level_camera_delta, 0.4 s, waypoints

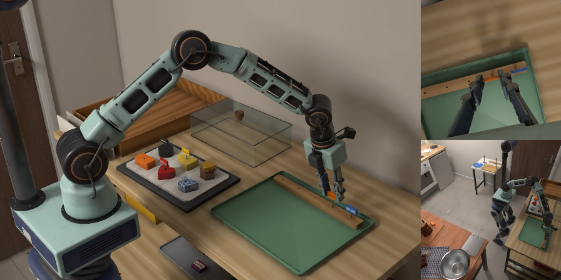R 299 869 1214, 21 97 13, 63 -3 -78, 35. Base. Camera 947, -2 49 87, 100 5 0

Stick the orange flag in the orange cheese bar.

R481441509500500500495 B500500500
